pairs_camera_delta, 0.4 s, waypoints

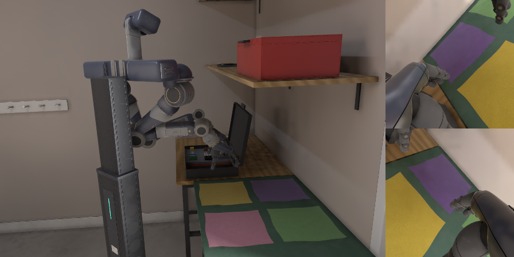R 151 178 1440, 4 97 24, 95 -12 30, 96, tips 15 -12 123, 21 106 124, 4 106 125, -13 107 122, -28 104 102. L 145 133 1627, 4 97 24, -98 -1 20, 96, tips 15 12 123, 21 -106 124, 4 -106 125, -12 -106 122, -28 -104 102. Base. Camera 721, -4 -97 -25

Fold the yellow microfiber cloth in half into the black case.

R: position x=+4 y=+78 z=+19 rotation rx=+0.1 ry=+0.0 rz=+0.1 | L: position x=+4 y=+78 z=+19 thumb thumb_x=+0 thumb_y=-1 thumb_z=+0 index index_x=+0 index_y=+0 index_z=+0 middle middle_x=+0 middle_y=+0 middle_z=+0 ring ring_x=+0 ring_y=+0 ring_z=+0 little little_x=+0 little_y=+0 little_z=+0 | base forward=+0 left=+0 turn_left=+0.0
